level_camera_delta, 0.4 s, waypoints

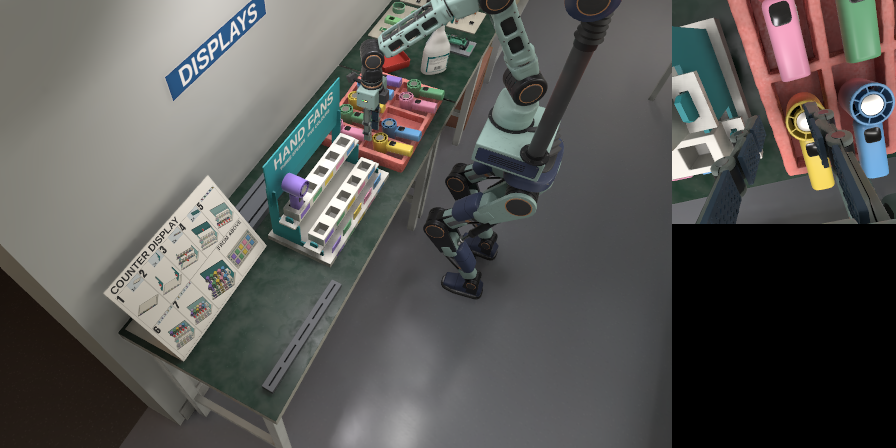R 113 1144 1208, 5 100 -2, 45 -1 89, 45. Base. Camera 1266, 0 81 59, 100 0 0

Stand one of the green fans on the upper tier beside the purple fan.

R450507638479499459500 B500500500
